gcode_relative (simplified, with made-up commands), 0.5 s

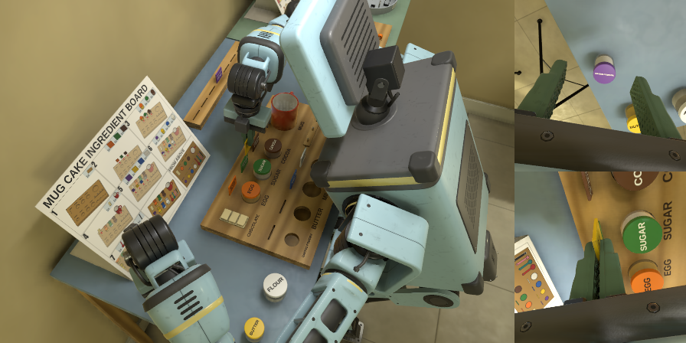R 429 12 124, 1 0 -100, -100 0 -1, 2. L 413 447 146, 0 0 -100, -59 -81 0, 64. Base. Camera 143 640 941, 22 -54 -81, -93 -37 -1

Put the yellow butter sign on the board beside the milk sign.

T1 G91 G1 X-90.8 Y67.7 Z5.0 A0.2 B0.4 C0.0 S0.3
